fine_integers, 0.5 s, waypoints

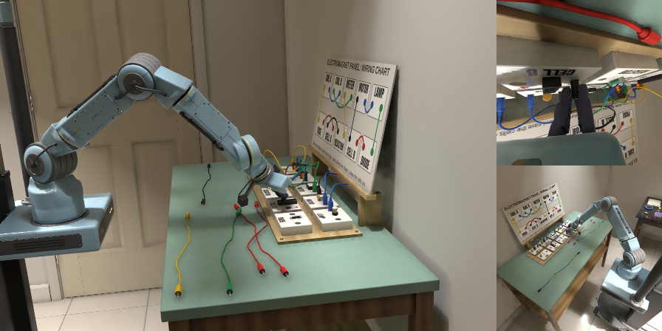R 705 -106 856, 55 36 -75, -54 84 1, 11. Base. Camera 468 -1476 1304, 10 96 -25, 99 -12 -6
70542,-10610,85590,-6808,23375,2715,1100,0,0,0

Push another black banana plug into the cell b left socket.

70533,-10593,85473,-6819,23397,2704,2600,1,1,0
